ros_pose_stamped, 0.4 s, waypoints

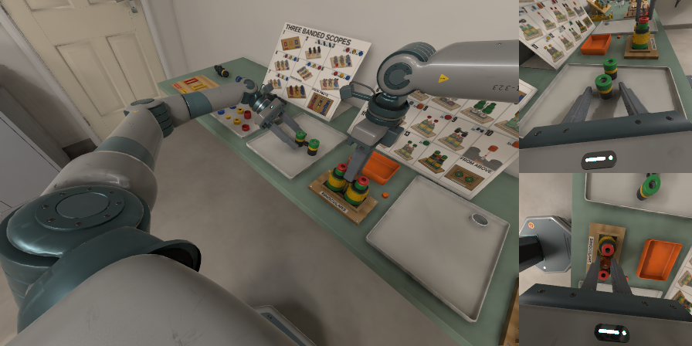R 552 76 99, 0 0 -100, 98 -19 0, 24. L 671 299 22, 10 -86 -50, -99 -11 0, 64. Base. Camera 118 51 496, 53 41 -74, 61 -79 0
right_pose: {position: {x: 0.5517, y: 0.0757, z: 0.0990}, orientation: {x: -0.772, y: -0.636, z: 0.000, w: 0.001}}
right_gripper: {position: 0.0239}
left_pose: {position: {x: 0.6710, y: 0.2991, z: 0.0219}, orientation: {x: 0.646, y: -0.577, z: 0.374, w: 0.331}}
left_gripper: {position: 0.0640}
base: {forward: 0.0000, left: 0.0000, turn_left: 0.000}

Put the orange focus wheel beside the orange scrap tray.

right_pose: {position: {x: 0.5520, y: 0.0759, z: 0.1215}, orientation: {x: -0.772, y: -0.636, z: 0.000, w: 0.001}}
right_gripper: {position: 0.0000}
left_pose: {position: {x: 0.6710, y: 0.2993, z: 0.0253}, orientation: {x: 0.647, y: -0.578, z: 0.373, w: 0.329}}
base: {forward: 0.0000, left: 0.0001, turn_left: 0.000}
